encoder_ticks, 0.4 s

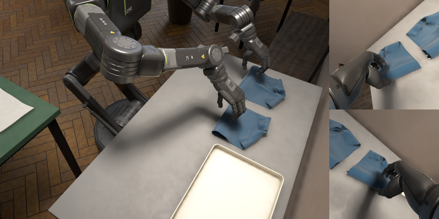R joints 96 35 -110 98 50 -61 83, 562 -147 73, 1 -1 -100, 100 -7 1, 45, tips 15 17 125, 21 77 126, 4 76 125, -12 77 121, -27 79 109. L joints 51 21 -44 92 24 -85 39, 577 108 74, 0 0 -100, -100 7 0, 44, tips 15 -18 125, 21 -77 125, 4 -76 125, -12 -77 122, -27 -79 109. Torso joints 282. Base. Camera 640 -800 767, -30 58 -75, 88 48 1
3135,2449,792,3161,2617,1356,2988,45,15,17,125,21,77,126,4,76,125,-12,77,121,-27,79,109,2628,2282,1546,3097,2323,1085,2488,44,15,-18,125,21,-77,125,4,-76,125,-12,-77,122,-27,-79,109,282,0,0,2048

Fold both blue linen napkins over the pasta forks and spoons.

3115,2440,790,3149,2600,1367,2993,36,16,26,124,21,72,126,4,74,125,-12,75,121,-27,77,109,2614,2286,1542,3090,2326,1111,2474,47,15,-16,125,21,-77,125,4,-78,125,-12,-79,122,-27,-80,109,281,0,0,2048
